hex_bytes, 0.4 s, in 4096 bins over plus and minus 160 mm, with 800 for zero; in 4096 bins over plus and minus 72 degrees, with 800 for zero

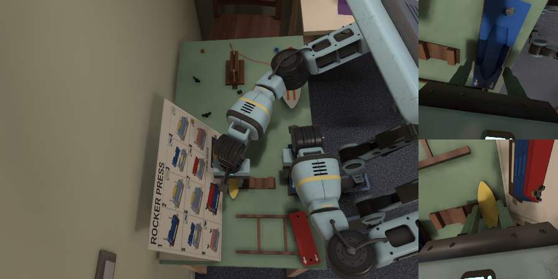R -52 1065 342, -1 99 -16, -100 0 5, 35. L 158 1039 357, 0 99 -12, 100 0 -4, 64. Base. Camera 1093, -11 90 43, 99 12 0

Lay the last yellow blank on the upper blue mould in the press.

8078007DB800800800B3E70181369C8058287FF6B7800800800
